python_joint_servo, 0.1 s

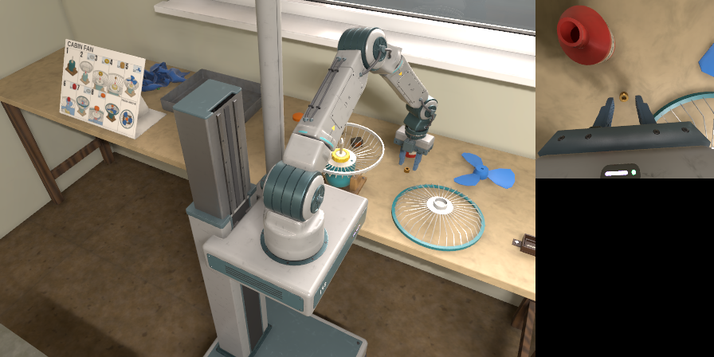R joints -91 55 -21 90 27 41 -25, 191 551 805, 0 0 -100, 99 -15 0, 38. Torso joints 535. Base. Camera 401 -623 1753, -41 63 -66, 86 51 -5
arm.servo_j([-1.582, 0.958, -0.363, 1.570, 0.469, 0.707, -0.428])
arm.gripper.move(0.038)
torso.move(0.535)
base.move(0.000, 0.000, 0.000)

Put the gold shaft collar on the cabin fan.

arm.servo_j([-1.580, 0.964, -0.359, 1.571, 0.471, 0.698, -0.429])
